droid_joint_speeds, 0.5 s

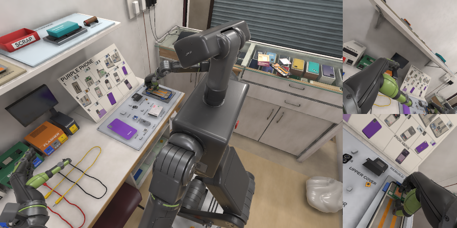R joints 36 62 -44 111 43 -64 42, 500 -310 15, 3 0 -100, 100 2 3, 13, tips 16 20 106, 19 53 107, 6 43 74, -10 40 66, -22 39 59. L joints -6 47 51 115 109 -68 45, 385 375 309, 29 -94 -17, -95 -28 -11, 96, tips 15 12 123, 21 -106 124, 4 -106 125, -13 -107 122, -28 -104 102. Torso joints 445. Base. Camera -57 413 773, 33 -58 -75, -88 -48 -1

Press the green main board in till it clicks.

[-0.04, -0.04, -0.02, -0.04, -0.08, 0.04, 0.02, 0.98, 0.000, 0.010, -0.002, 0.002, -0.012, -0.004, 0.000, 0.000, -0.011, 0.000, 0.000, -0.009, 0.001, 0.002, -0.006, 0.01, 0.01, -0.02, -0.01, -0.01, 0.01, 0.00, 0.00, 0.000, 0.000, 0.000, 0.000, 0.000, 0.000, 0.000, 0.000, 0.000, 0.000, 0.000, 0.000, 0.000, 0.000, 0.000, 0.000, 0.000, 0.000, -0.002]
